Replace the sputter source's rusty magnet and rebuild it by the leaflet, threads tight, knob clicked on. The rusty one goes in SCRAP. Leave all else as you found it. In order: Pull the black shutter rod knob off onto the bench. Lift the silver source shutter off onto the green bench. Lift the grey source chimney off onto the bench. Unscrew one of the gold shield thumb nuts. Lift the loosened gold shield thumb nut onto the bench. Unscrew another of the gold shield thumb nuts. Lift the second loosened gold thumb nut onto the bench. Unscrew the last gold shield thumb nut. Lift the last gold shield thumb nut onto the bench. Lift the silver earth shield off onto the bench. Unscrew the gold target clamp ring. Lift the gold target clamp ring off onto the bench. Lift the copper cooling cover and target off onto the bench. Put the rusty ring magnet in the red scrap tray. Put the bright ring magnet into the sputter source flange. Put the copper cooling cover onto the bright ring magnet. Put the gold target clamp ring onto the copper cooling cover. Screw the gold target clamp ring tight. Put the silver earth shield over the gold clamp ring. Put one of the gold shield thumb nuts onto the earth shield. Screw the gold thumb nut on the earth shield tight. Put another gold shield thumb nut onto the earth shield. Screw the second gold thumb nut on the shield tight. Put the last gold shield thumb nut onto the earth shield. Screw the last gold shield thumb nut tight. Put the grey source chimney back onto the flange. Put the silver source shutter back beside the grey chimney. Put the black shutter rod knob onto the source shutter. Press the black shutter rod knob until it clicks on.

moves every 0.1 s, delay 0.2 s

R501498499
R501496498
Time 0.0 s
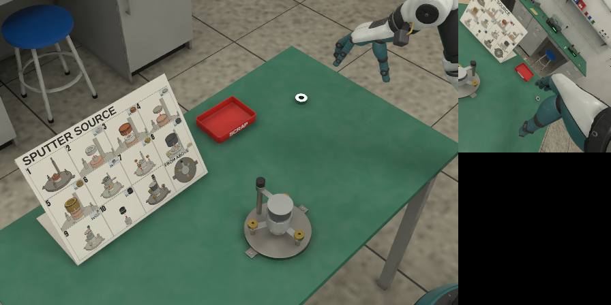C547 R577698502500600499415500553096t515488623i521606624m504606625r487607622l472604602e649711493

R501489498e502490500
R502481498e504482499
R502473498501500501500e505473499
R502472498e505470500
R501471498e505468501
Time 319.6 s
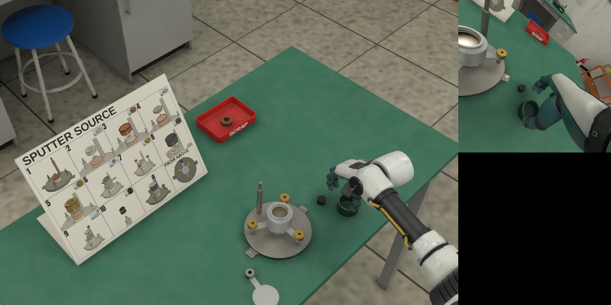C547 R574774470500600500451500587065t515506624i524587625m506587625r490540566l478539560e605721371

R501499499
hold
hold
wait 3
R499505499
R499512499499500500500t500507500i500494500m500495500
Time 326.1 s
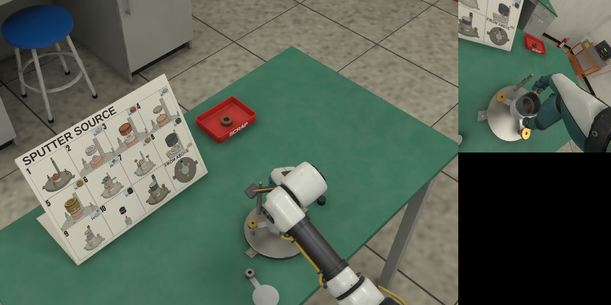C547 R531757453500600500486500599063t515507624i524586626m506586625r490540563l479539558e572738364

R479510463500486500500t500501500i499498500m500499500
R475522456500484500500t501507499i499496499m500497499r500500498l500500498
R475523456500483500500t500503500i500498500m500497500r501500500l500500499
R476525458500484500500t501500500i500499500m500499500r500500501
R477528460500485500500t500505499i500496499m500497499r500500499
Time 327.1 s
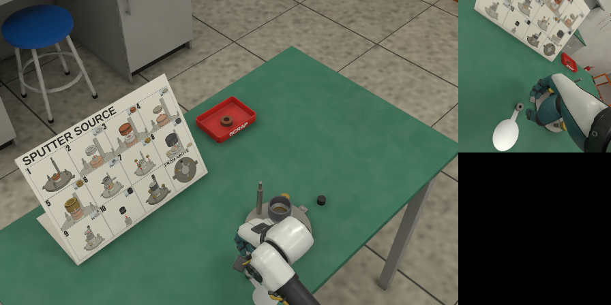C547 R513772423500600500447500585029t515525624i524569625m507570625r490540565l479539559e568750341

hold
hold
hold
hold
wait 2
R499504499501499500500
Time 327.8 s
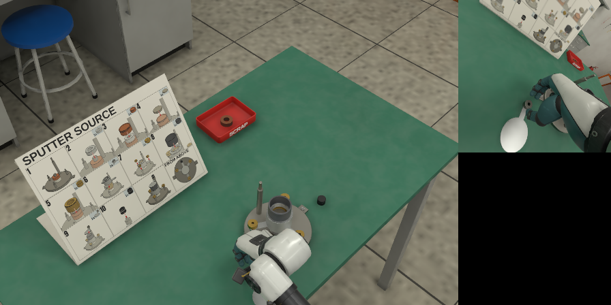C547 R513778421500600500447500585030t515524624i524569625m506570625r490540566l479539559e569751338

R499509499t500504501i500496501m500495500
R500511499
R500509499t500505500i500494500m500494500
R500505499t500506500i500493500m500494500
Rt500505500i500493500m500494500
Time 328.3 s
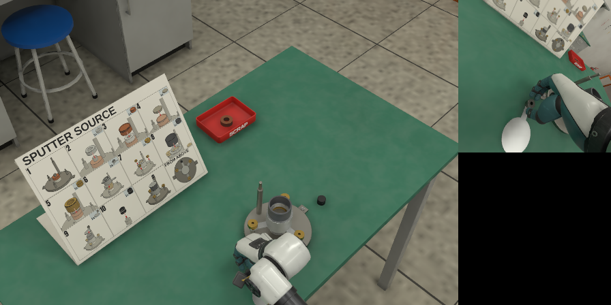C547 R513782422500600500446500584023t515528625i524566626m506565626r490540566l479539559e569752337

Rt499500500i500493500m500499500
Rt500505498i500496498m500497498
Rt501514495i499494497m499494497r500500498l500500498
Rt502519494i499494497m499492497r500500497
Rr500500497l501500497
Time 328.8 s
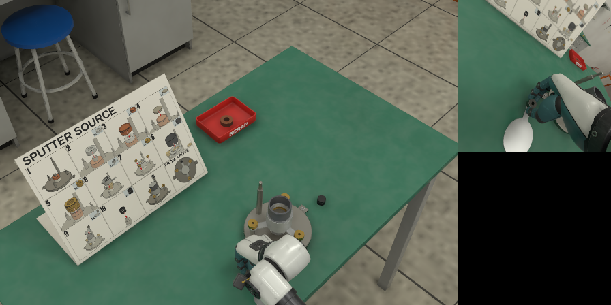C547 R513783422500600500446500584015t515530625i524559626m507561625r490540566l479539559e569752336

Rt501516496i498493498r500500497
Rr500500497l501501498
Rr500500497l501501498
hold
Rr500501497l500500498
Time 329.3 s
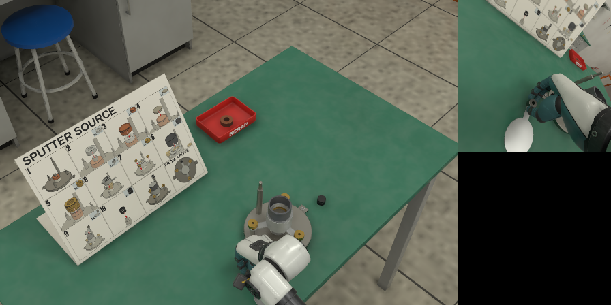C547 R513783422500600500446500584013t515532624i524559626m506561626r490540562l479539556e569752336

R499497499
R499487499r500501497l500500498
R500476500
R501463506
R502457513500499500500t501515495r499501499l500501499
R504458527500497500500t501516494i499492497m500491496
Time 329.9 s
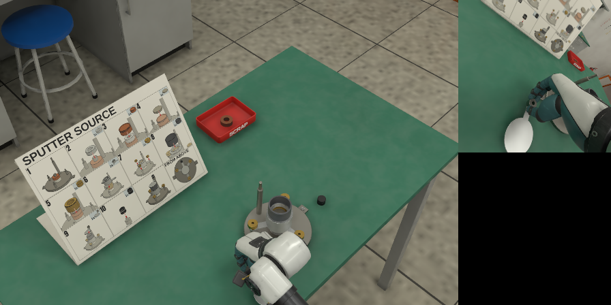C547 R513779422500600501446500584013t515532625i523559626m506561626r490541557l479540552e569752338

R506465539499496500500t502519494i499491497r500502499l500501499
R507469546499495500500t502521492i498490496m500490495
R508469547500495500500t502522492m500489495
R508469546501495500500
R507469545501495500500
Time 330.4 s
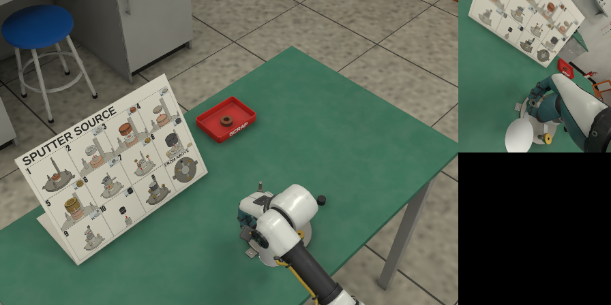C547 R515760438500600500442500581012t515532624i524559625m506561625r490543556l478541551e570742357

R507471543500495500500
R507475539500496500500
R505489525
R502502511501499500500
R501505502
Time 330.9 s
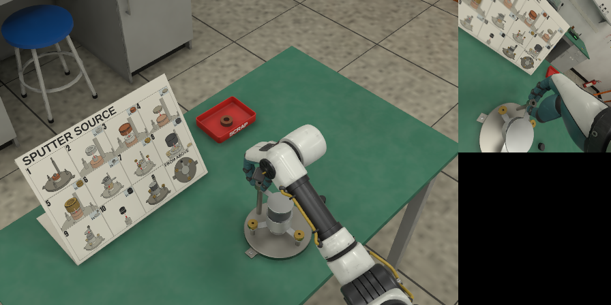C547 R519746461500600499435501576012t515532624i523559625m507561625r490543556l478541551e566726376

Rt502515495i499494498m499492497
hold
hold
hold
hold
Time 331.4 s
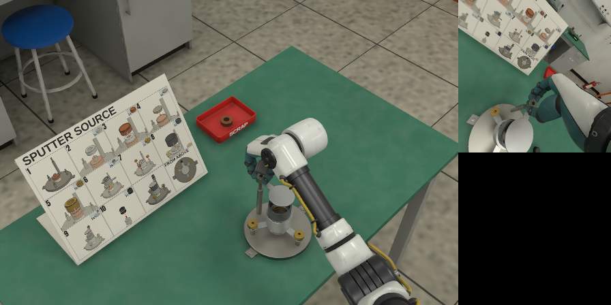C547 R519747465500600500434500575013t515532624i523559625m506561625r490543556l478541551e565724378

R500499498500501500500
R500499498500502500500
R499499498500502500500
R499499498501502500500
R500500498
R501501499500501500500
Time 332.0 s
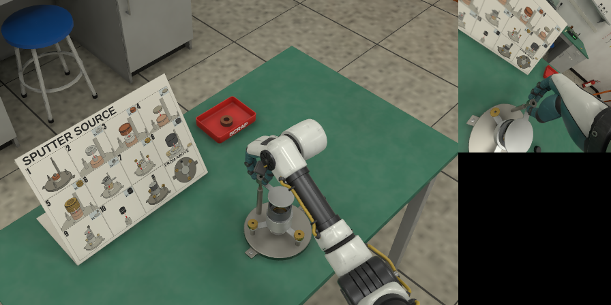C547 R519748465500600500436500577013t515532624i524559625m506561625r490543556l478541551e565724377

R500502499
R500503499
R500504498
R500503498t502518494i499493498m500491496
R500503498t502520493i499492497m500490496
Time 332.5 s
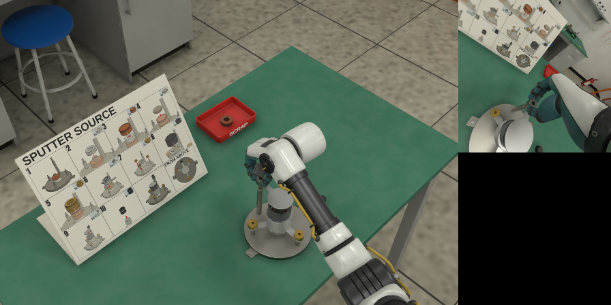C547 R519750465500600500437500578013t515532624i524559625m506561625r490543556l478541551e565725376

R500504498t502522492i498490497m499489495
R500504498m499489495
R500503499
R500503499
R499504498
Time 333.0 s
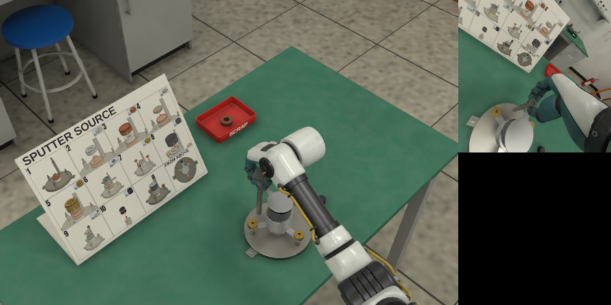C547 R519753465500600500437500578012t515532624i524559626m506561625r490543556l478541551e565726376

R500504498
R500502499
R500500499
hold
hold
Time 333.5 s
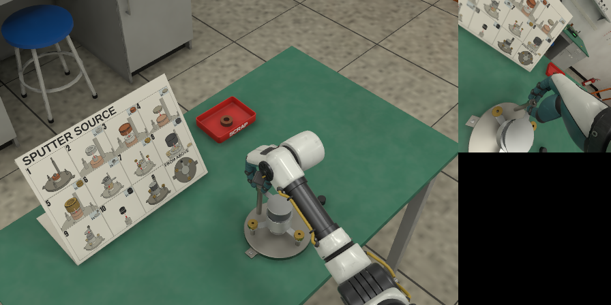C547 R519755465500600500437500578012t515532624i523559626m506561625r490543556l478541551e565727375

Rt501511497i499495498m500494498
R500498498t500499500i500499500m500499500
Rt500498500i500502500m500502500
Rt500497500i500504500m500504500
Rt500492500i500511500m500509500r500499502l500499501
Ri500510500r500497503l500498505
Rt500497500i500506500m500504500r500499505
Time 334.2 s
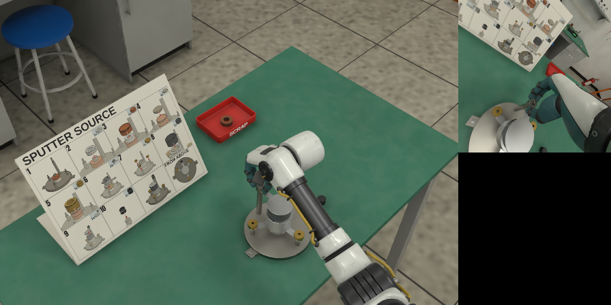C547 R519756465500600500437500578018t515529624i524561626m506563625r490543556l478541551e565727375

Rr500499503
R500496499r500500502l501500502
R500486499r500500502
R501477499r500500502l500500502
R509476501r500500502l500500502
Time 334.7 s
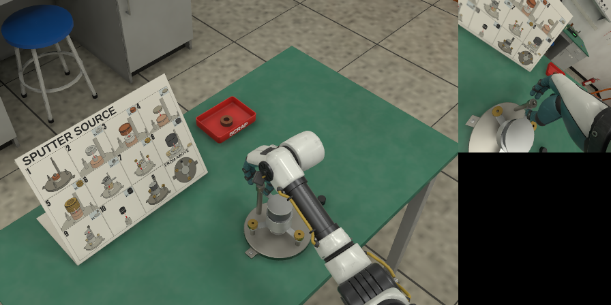C547 R519755465500600500437500578031t515524625i524570626m506570626r490541561l478539556e565727375

R520485503500499500500r500500502
R533502507500498500500r500500502l501500502
R542519510500498500500r500500502
R547528511500498500500
R547528511500497500500r500499501
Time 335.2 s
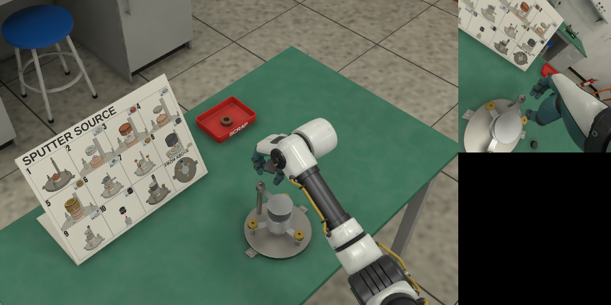C547 R527749467500600500436500577031t515524625i524570626m506570626r490541564l479539559e571724378

R547528511
R546528511501498500500
R540530509501498500500
R532531506
R519527503500499500500
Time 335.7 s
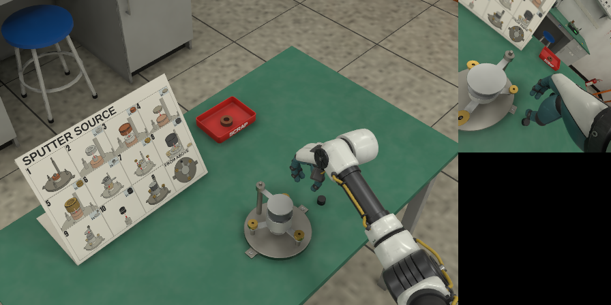C547 R551765474500600500433500574031t515524625i524570626m506570626r490540566l479539560e586721379

R508520500
R501510498
R499502498
R500498498
hold
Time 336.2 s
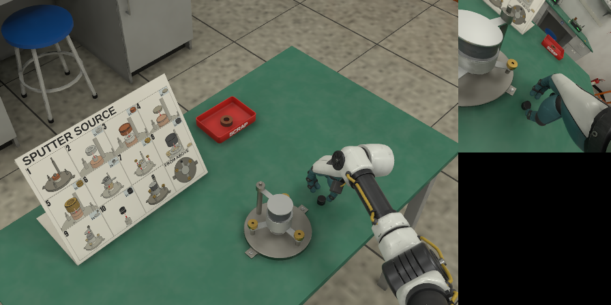C547 R561778476500600500431500573031t515524625i524570626m506570626r490540566l479539560e584719381

hold
hold
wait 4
R500497497
hold
hold
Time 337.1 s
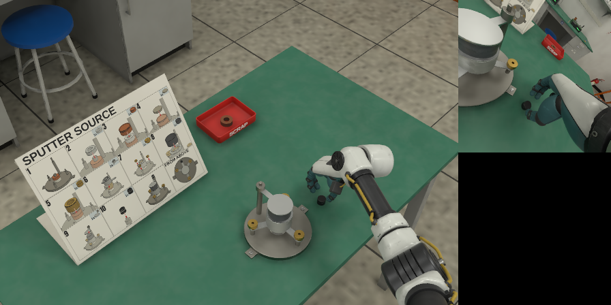C547 R561778476500600500431500573031t515524625i524570626m506570626r490540566l479539560e584719381

hold
R500503497
R500509496t500505500i500494500m500494500
R500512496
R500511497t500505500i500494500m500494500
R499506497t500505500i500494500m500494500
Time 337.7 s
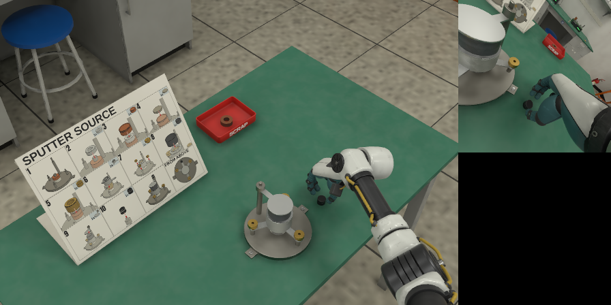C547 R561780476500600500431500573028t515525625i524569626m506568626r490540566l479539560e584719380

Rt500504500i500494500m500494500
Rt500499500i500493500m500499500
Rt500502499i500498499m500498499
Rt500509498i499497499m500496498l500500499
Rt501515496i499496498m500494497r500500497l500500497
